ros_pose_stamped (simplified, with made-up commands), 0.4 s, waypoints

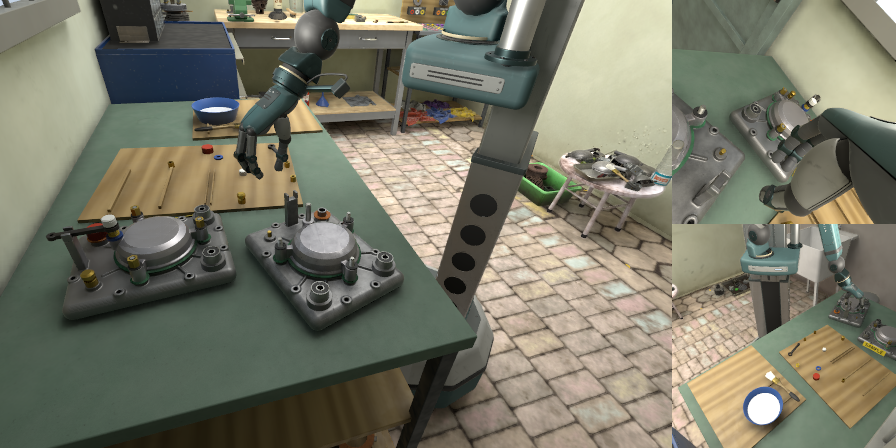R 256 492 943, 0 0 -100, 40 92 0, 27, tips 16 25 125, 24 68 126, 6 68 125. Base. Camera -133 946 1251, 38 -71 -59, -86 -50 6
pose: {position: {x: 0.2559, y: 0.4921, z: 0.9425}, orientation: {x: -0.205, y: -0.979, z: 0.001, w: 0.002}}
gripper: {position: 0.0275}
thumb: {thumb_x: 0.0155, thumb_y: 0.0254, thumb_z: 0.1248}
index: {index_x: 0.0236, index_y: 0.0678, index_z: 0.1256}
middle: {middle_x: 0.0065, middle_y: 0.0680, middle_z: 0.1253}
base: {forward: 0.0000, left: 0.0000, turn_left: 0.000}

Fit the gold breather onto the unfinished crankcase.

pose: {position: {x: 0.3532, y: 0.4616, z: 0.9311}, orientation: {x: -0.294, y: -0.956, z: -0.002, w: 0.001}}
gripper: {position: 0.0277}
thumb: {thumb_x: 0.0154, thumb_y: 0.0257, thumb_z: 0.1248}
index: {index_x: 0.0233, index_y: 0.0676, index_z: 0.1257}
base: {forward: -0.0001, left: 0.0000, turn_left: 0.000}
